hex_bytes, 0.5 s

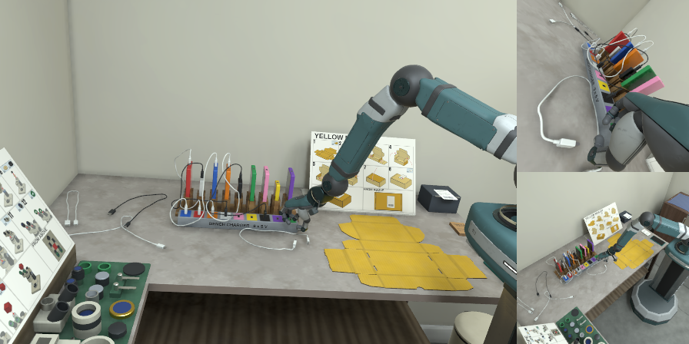R 178 665 1232, 3 99 11, -75 -5 66, 13, tips 17 27 106, 17 67 108, 7 43 74. Base. Camera 707, 4 37 93, 100 -10 0

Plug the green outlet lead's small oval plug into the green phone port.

8527BB83A8A574E6B3EFE8008328008107B6800800800800800800800
